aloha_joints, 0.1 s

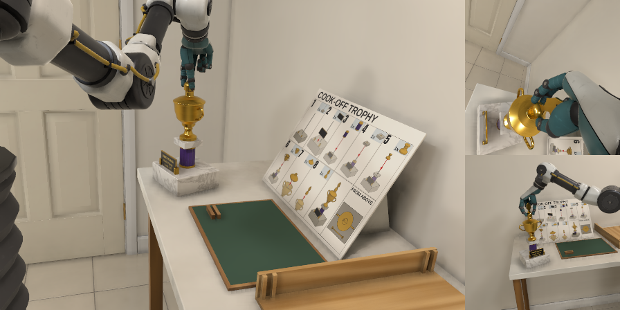R joints 57 12 64 11 -84 -6, 676 -329 277, 0 0 -100, 100 1 0, 19, tips 7 31 124, 31 61 125, 13 69 125, -10 42 62, -21 40 55. Torso joints 426. Base. Camera -458 -440 498, 94 -1 -34, 1 -100 6
[1.001, 0.201, 1.109, 0.195, -1.466, -0.105, 0.20, 0.007, 0.031, 0.124, 0.031, 0.061, 0.125, 0.013, 0.069, 0.125, -0.010, 0.042, 0.062, -0.021, 0.040, 0.055, 0.426, 0.000, 0.000, 0.000]

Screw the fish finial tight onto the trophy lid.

[1.000, 0.202, 1.110, 0.194, -1.466, -0.105, 0.03, 0.016, 0.047, 0.121, 0.026, 0.053, 0.123, 0.010, 0.057, 0.123, -0.010, 0.042, 0.062, -0.021, 0.040, 0.055, 0.426, 0.000, 0.000, 0.000]
